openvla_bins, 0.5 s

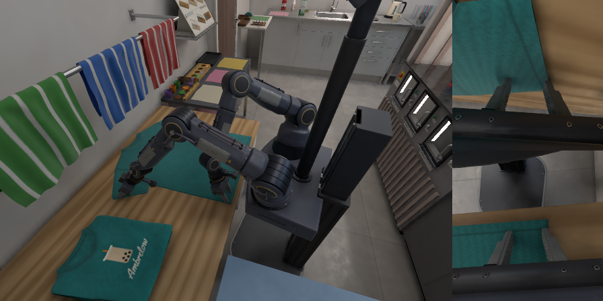R 8 207 958, 33 74 59, -27 67 -69, 44. L -483 187 976, -62 52 59, -10 69 -72, 50. Base. Camera 1650, 0 -72 -69

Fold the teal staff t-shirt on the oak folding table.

131 120 136 128 129 129 57 129 118 137 129 128 128 51 128 128 128
